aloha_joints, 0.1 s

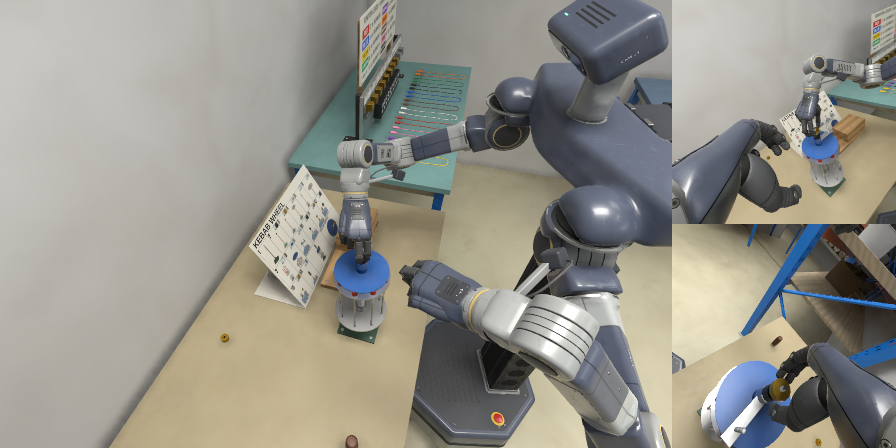R joints 12 65 -55 84 78 -87 -31, 451 57 1071, 0 -1 -100, -4 100 -1, 34, tips 14 22 125, 24 71 126, 6 71 125, -10 43 56, -22 42 51. L joints 90 71 -40 108 120 -96 -4, 333 291 1237, 0 -42 -91, -79 55 -25, 50, tips 14 -14 124, 24 -79 126, 6 -80 125, -10 -40 66, -21 -39 60. Torso joints 645. Base. Camera 460 648 1753, 6 -71 -71, -100 -5 -4
[1.563, 1.245, -0.702, 1.887, 2.102, -1.683, -0.068, 0.52, 0.014, -0.014, 0.124, 0.024, -0.079, 0.126, 0.006, -0.080, 0.125, -0.010, -0.040, 0.066, -0.021, -0.039, 0.060, 0.206, 1.141, -0.969, 1.473, 1.368, -1.521, -0.547, 0.36, 0.014, 0.022, 0.125, 0.024, 0.071, 0.126, 0.006, 0.071, 0.125, -0.010, 0.043, 0.056, -0.022, 0.042, 0.051, 0.645, 0.000, 0.000, 0.000]

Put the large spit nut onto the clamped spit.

[1.565, 1.244, -0.702, 1.886, 2.103, -1.685, -0.069, 0.52, 0.015, -0.014, 0.124, 0.024, -0.080, 0.125, 0.006, -0.080, 0.125, -0.010, -0.040, 0.066, -0.021, -0.039, 0.059, 0.094, 1.217, -0.939, 1.215, 1.569, -1.690, -1.046, 0.49, 0.015, 0.015, 0.125, 0.023, 0.079, 0.126, 0.006, 0.078, 0.125, -0.010, 0.041, 0.062, -0.021, 0.040, 0.056, 0.645, 0.000, 0.000, 0.000]
